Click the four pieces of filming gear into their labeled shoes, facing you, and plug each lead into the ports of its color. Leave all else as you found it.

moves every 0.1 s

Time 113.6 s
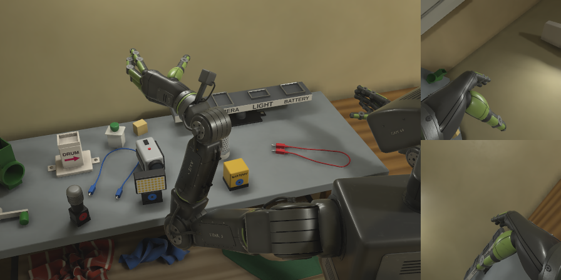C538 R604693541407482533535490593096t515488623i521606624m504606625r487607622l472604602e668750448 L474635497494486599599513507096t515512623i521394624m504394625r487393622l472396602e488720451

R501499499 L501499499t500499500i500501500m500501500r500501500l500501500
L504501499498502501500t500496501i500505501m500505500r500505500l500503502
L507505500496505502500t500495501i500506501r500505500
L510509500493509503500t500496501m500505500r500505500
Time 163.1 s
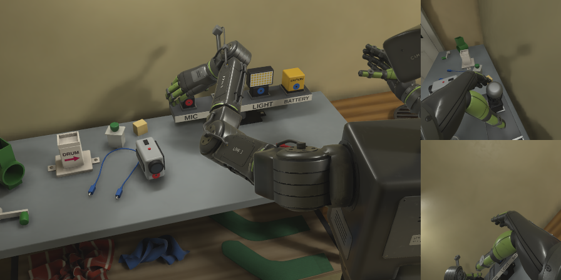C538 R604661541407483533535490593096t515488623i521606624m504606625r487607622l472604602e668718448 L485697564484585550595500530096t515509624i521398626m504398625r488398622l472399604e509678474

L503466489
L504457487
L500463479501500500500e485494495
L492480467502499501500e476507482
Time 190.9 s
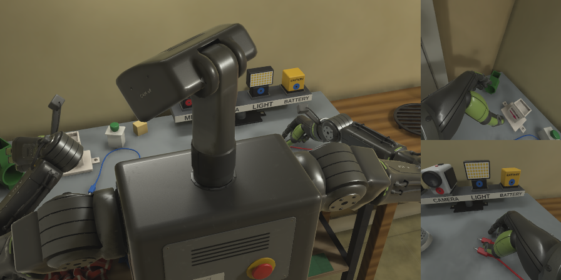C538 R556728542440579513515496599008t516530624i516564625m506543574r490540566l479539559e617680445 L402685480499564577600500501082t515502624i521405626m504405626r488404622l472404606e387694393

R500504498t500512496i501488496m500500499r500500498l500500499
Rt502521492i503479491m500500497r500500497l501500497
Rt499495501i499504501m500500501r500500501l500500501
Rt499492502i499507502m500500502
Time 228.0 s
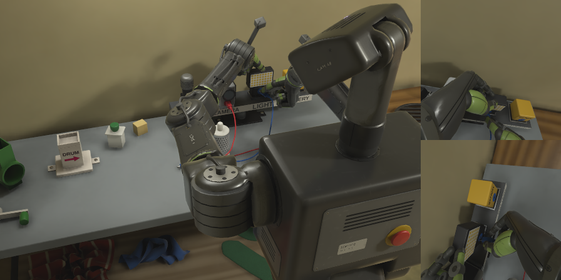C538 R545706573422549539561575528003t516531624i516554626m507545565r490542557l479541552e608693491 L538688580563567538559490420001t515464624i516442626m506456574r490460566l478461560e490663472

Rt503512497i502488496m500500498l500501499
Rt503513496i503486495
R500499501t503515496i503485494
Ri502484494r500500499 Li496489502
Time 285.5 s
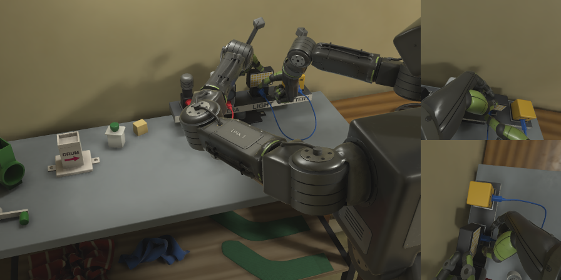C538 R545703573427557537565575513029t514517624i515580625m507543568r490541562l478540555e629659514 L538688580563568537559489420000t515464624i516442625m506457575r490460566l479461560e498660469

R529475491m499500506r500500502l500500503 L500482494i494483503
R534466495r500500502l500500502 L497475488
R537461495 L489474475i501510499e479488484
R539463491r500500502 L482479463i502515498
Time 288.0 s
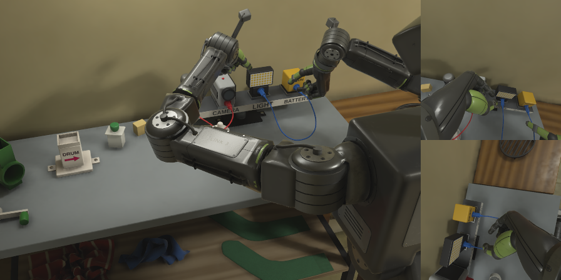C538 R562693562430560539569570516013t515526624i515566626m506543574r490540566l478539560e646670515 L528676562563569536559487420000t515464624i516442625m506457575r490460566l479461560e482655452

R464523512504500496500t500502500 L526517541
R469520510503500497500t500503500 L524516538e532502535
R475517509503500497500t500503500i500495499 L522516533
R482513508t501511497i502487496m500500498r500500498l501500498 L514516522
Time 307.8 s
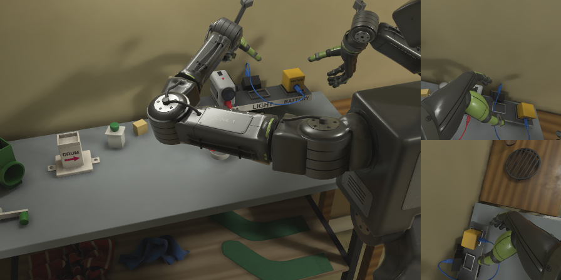C538 R584685576427557537567571522079t515500625i521592626m504596625r488595621l472594607e664674535 L527671570559570540566487426089t515503625i523401626m506398625r490460566l479461559e482652463

R518502502496490513500t500503500m500495500 L510506505497484503500i500504500m500505500
R519502502496490514500t500502500m500496500r500497500 L509506505497483503500m500505500
R519503502496490515500t500502500i500499500m500499500 L508506505498482503500t500494501i500502500
R519503503496490515500t501514500i500493500m500497499 L508507505498482504500t500500501i501500500
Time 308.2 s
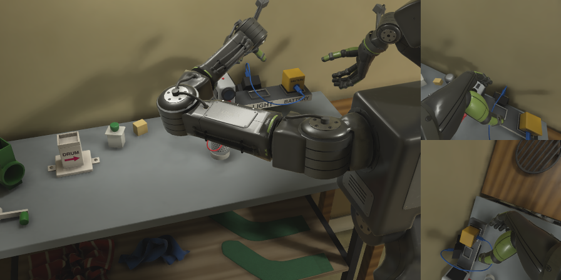C538 R592686577412542523547585525072t515504625i521590626m504591625r488591622l472592608e679680530 L529675573544574551583488446081t515500625i523405626m506403625r490460566l479461559e486652471

R518503503496490514500t500502500i500498500m500498500 L509506506497482504500t500501500
R518503502496490514500t501514499i500492500m500495500 L508506506497482503500i500499500e519497526
R518503502496490515500t500494499i500504499m500501500l501498501 L508506506498483503500e520497525
R518503502496489515500i500505500 L508506506498482504500e523499526
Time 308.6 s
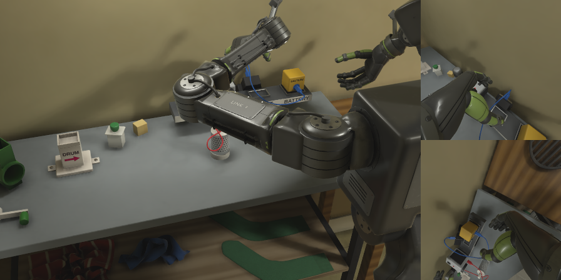C538 R599686578403522507523594525062t516510625i521587625m504589625r488591621l472591608e690684523 L532678576525578557595491470084t515502624i524404626m506404625r490460566l479461559e494651482

R517503502496490514500 L509508506497482504500e526500527
R516502503496490515500l500500501 L508507506497483503500e528500526
R516503503496490515500l500501500 L507508506497483503500e528499524
R516502502497490514500l500502499 L507509507498482503500
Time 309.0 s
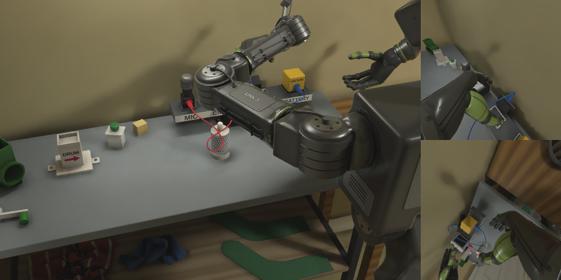C538 R605687579400503493501598522071t515504624i521591626m504590625r488591621l473591609e695688518 L534681579508581558600495493084t515502624i524404626m506404625r490460566l479461559e505651493

R516504501496489514500 L507512508498482504500
R515501502497490515500 L507513509498483504500
R514503502497491514500 L506518510497484503500
R511502501497492511500l499503499 L503522511498488502500
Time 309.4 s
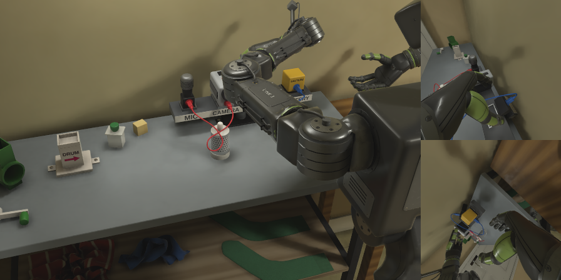C538 R613688579404481479478596515071t515504624i521591626m504590625r488591621l473589609e694692516 L537687583489583555598501518084t515502624i524404626m506404625r490460566l479461559e520653502

R508501500498494508500 L500525511499492502500
R503499499499497504500 L497525509500496501500
L497521507
L498511503
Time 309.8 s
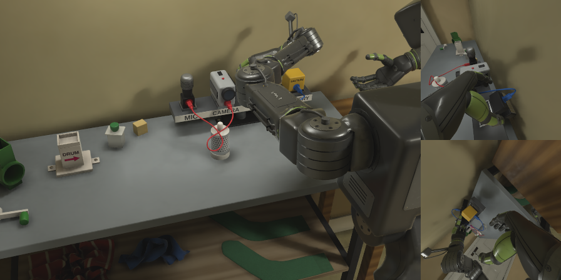C538 R615688580407473475470595512071t515504624i521591626m504590625r488591621l473590609e692693517 L536699588484583553597502526084t515502624i524404626m506404625r490460566l479461559e528658504

hold
R500499499
hold
L499499499
hold
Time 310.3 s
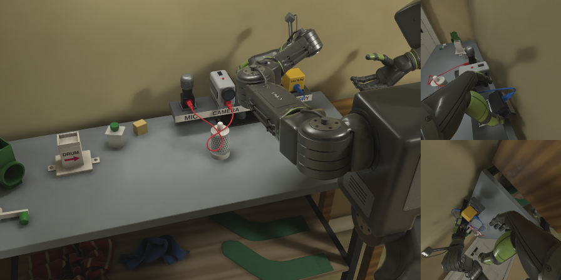C538 R615688580407473475470595512071t515504624i521591626m504590625r488591621l473590609e692693517 L536699588484583553597502526084t515502624i524404626m506404625r490460566l479461559e528659504

R498498499
hold
hold
R499499498
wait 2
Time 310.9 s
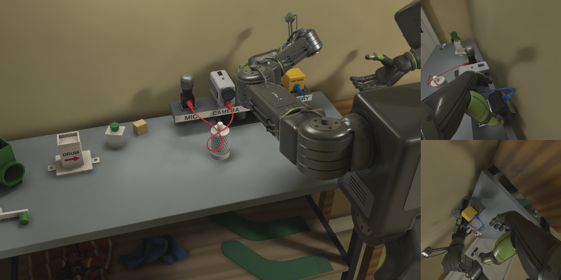C538 R615688580407473475470595512071t515504624i521591626m504590625r488591621l473590609e692693517 L536699588484583553597502526084t515502624i524404626m506404625r490460566l479461559e528659504

L497506502501499499500t500495500i500504500m500505500
L495514505501498498500e508504501
L496516506501498498500t500496500i500504500m500505500e510503502
L497514505t500496500i500504500m500504500
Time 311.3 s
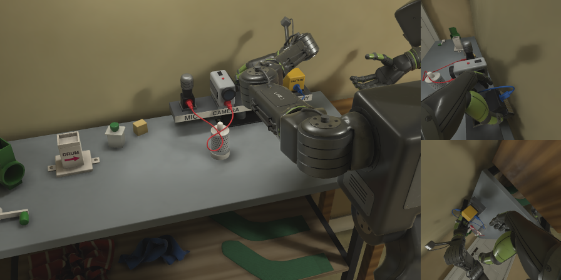C538 R615688580407473475470595512071t515504624i521591626m504590625r488591621l473590609e692692517 L535705591484583554596500528074t515497625i523408626m506409625r490460566l479461559e531660505

L497513504i500504500
L498510503t500495500i500501500m500502500
L499506501t501484499i500506500m500508499r500500498l500499498
Lt500495500i500502500m500503500r501500500l501500500
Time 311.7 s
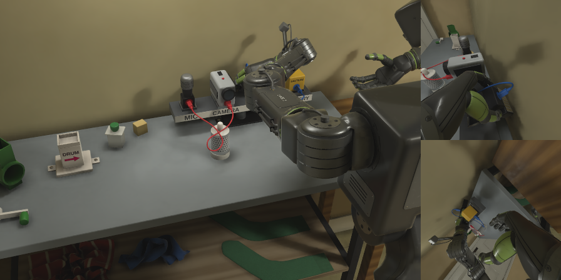C538 R615688580407473475470595512071t515504624i521591626m504590625r488591621l473590609e692692517 L534709593484583554596500528057t515486624i523414626m506416625r490460565l478461558e533662505

Lt500505500i500500499m500498500r500500501
Lt499510500i500498500l500500501
Lt500506500
hold
L498499498
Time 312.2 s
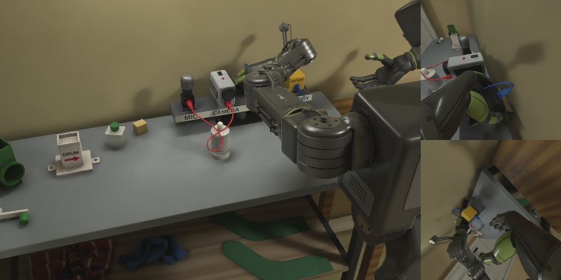C538 R615688580407473475470595512071t515504624i521591626m504590625r488591621l473590609e692692517 L534709593484583554596500528068t515495624i523412626m506412625r490460566l478461560e533662505

hold
hold
hold
Lt500495500i500504500m500505500
hold
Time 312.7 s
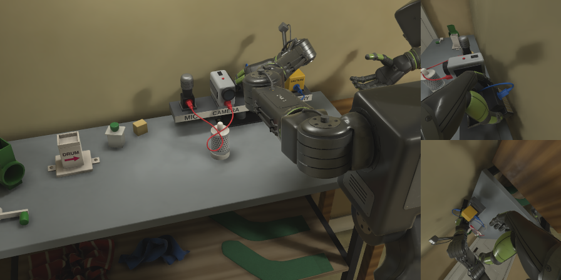C538 R615688580407473475470595512071t515504624i521591626m504590625r488591621l473590609e692692517 L534709592484583554596500528066t515494624i523413626m506413625r490460566l478461560e533662505

Lt500495500i500504500m500505500
Lt500496500i500504500m500505500
Lt500496500i500504500m500505500
Lt500496500i500505500m500505500
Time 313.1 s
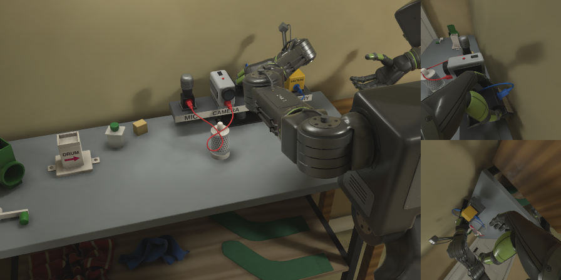C538 R615688580407473475470595512071t515504624i521591626m504590625r488591621l473590609e692692517 L534709592484583554596500528054t515488624i523419626m506420625r490460566l478461560e533662505

Lt500496500i500505500m500505500
Lt500501500i500505500m500501500
Lt500500499i500501500
Lt500489499i500505499m500505499r500500499l501500499
Lt501477496i499510498m500511497r500500497l501500497
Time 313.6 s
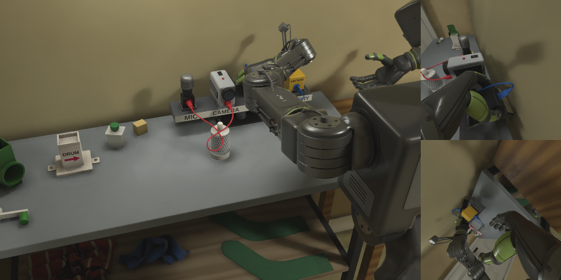C538 R615688580407473475470595512071t515504624i521591626m504590625r488591621l473590609e692692517 L534709592484583554596500528050t515487624i524423626m506422625r490460566l479461559e533662505

Lt502469494i499515497m500515496
Li499515497r500500497l501500497
Lt502470493i499515497m499515496r500500497
Li499516497l500500498
Lt502469493r500500497l500500498
